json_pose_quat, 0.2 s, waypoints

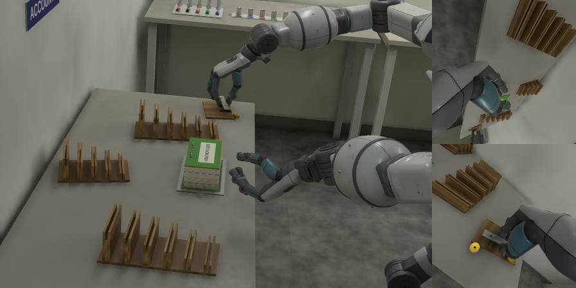R 714 -549 45, 3 -3 -100, 99 16 2, 14, tips 22 40 153, 33 74 154, 9 75 154. L 655 164 150, 80 -59 12, -18 -5 98, 22, tips 21 -37 153, 30 -80 155, 6 -79 155. Base. Camera 710 1671 907, 1 -91 -42, -100 -5 8
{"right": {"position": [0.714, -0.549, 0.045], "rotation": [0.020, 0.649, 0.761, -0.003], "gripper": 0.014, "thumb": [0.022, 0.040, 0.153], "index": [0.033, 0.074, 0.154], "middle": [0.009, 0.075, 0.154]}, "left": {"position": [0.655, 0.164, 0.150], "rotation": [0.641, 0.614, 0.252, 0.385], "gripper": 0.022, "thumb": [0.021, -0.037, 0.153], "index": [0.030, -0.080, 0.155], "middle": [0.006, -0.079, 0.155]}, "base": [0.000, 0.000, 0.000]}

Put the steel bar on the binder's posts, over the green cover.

{"right": {"position": [0.715, -0.548, 0.060], "gripper": 0.000, "thumb": [0.022, 0.050, 0.150], "index": [0.032, 0.068, 0.153], "middle": [0.008, 0.069, 0.152]}, "left": {"position": [0.655, 0.165, 0.150]}}
